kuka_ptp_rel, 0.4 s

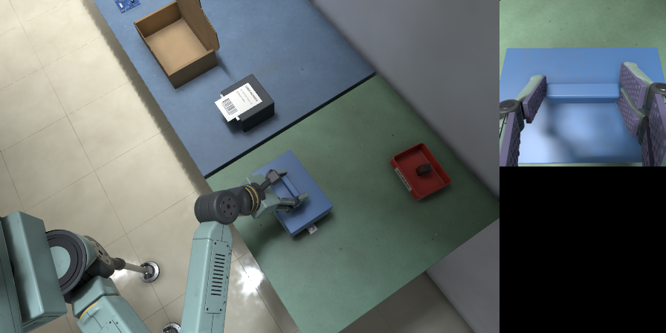R joints 76 101 -77 134 -113 65 62, 737 -24 108, 73 8 -68, 11 -99 0, 69. Torso joints 538. Base. Camera 583 -269 992, 9 36 -93, 90 -43 -8

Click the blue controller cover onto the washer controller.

PTP_REL {A1 -0.22, A2 -0.31, A3 -0.78, A4 0.22, A5 -1.14, A6 0.24, A7 0.90}
GRIP(58.4)
